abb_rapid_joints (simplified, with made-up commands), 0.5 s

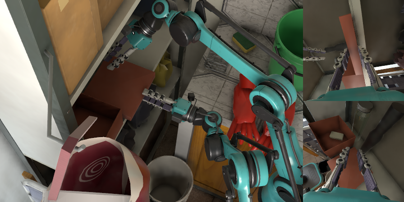R joints 22 33 90 46 75 104, 734 -269 215, 50 55 -67, 74 -67 0, 25. L joints -56 56 145 -90 56 0, 613 -304 17, 100 0 0, 0 0 -100, 31. Torso joints 176. Camera 265 425 1393, 21 -45 -87, -90 -43 1
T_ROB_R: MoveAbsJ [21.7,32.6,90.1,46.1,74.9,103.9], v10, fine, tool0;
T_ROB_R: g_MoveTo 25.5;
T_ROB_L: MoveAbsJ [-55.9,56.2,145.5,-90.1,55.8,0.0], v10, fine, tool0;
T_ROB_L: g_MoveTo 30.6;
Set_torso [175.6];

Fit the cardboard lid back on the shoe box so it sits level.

T_ROB_R: MoveAbsJ [21.7,32.5,90.1,46.1,74.9,103.9], v10, fine, tool0;
T_ROB_L: MoveAbsJ [-56.0,51.4,141.5,-90.8,56.5,0.9], v40, fine, tool0;
T_ROB_L: g_MoveTo 24.9;
